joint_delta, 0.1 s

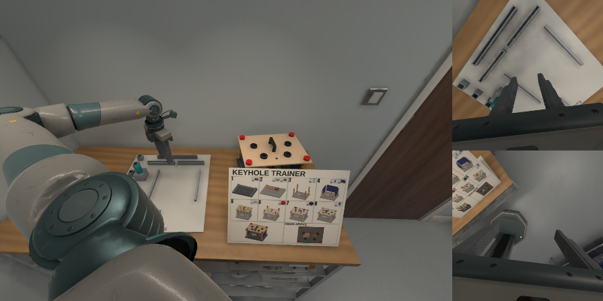R joints 130 47 -98 115 -57 98 -112, 467 -233 502, 0 0 -100, 0 -100 0, 128. L joints 97 107 -108 106 -95 79 7, 308 695 155, 1 0 -100, 13 -99 0, 47. Torso joints 836. Base. Head 47 41. Camera 110 64 719, 51 56 -66, 74 -68 0

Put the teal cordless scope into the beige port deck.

R499500499502498499501500 L506551481445498483396500 T502 B500500500
